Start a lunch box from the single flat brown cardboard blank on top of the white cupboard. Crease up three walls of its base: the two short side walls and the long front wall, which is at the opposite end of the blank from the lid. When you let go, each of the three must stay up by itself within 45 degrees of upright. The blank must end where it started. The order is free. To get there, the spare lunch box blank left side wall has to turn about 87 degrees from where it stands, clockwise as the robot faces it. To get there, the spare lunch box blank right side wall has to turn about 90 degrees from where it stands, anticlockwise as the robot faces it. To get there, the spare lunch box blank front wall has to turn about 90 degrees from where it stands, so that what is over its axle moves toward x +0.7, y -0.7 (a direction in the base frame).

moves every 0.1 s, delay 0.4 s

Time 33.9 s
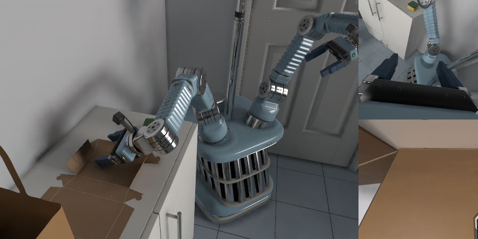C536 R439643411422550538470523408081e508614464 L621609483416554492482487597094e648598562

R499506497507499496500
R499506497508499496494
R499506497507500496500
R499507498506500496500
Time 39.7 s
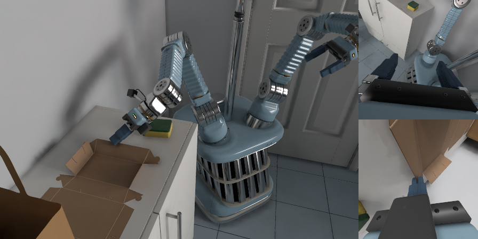C536 R444641418424560474476438425002e497599512 L621609483416554492482487597094e648598562

R497495495517500496500
R498495495517500495500
R499496494517500495500
R498496494517500495500
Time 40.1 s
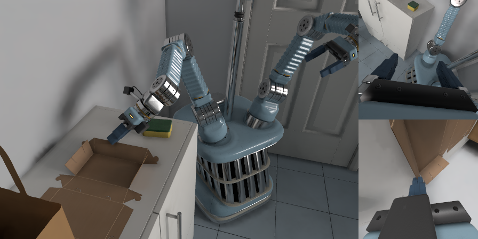C536 R443638416427565481474447420000e499599504 L620609483416554492482487597094e648598562

R498497494517500495500
R498497494517500495500
R498498494517500495500
R498498494516500496500
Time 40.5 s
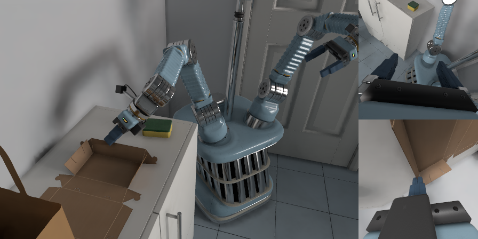C536 R442637413431573496471468410000e503601491 L620609483416554492482487597094e648598562

R499499496511500497500
R500499500504500499500
R500499505494500502500
R501499508485500505500
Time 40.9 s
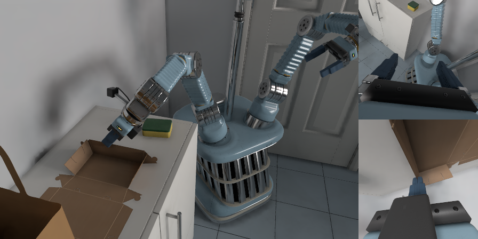C536 R441636411437577513469491405000e506608475 L620609483416554492482487597094e648598562

R502500510481500506500
R503500510480500506500
R503501509480500506500
R503502508481500505524
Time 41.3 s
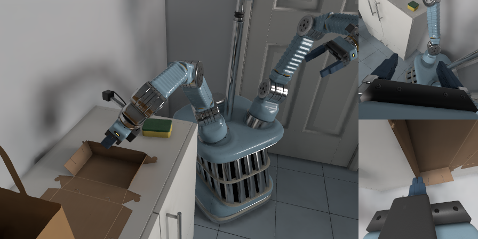C536 R441636410437576514469492405000e505606478 L620609483416554492482487597094e648598562

R502501506487500503500
hold
hold
hold
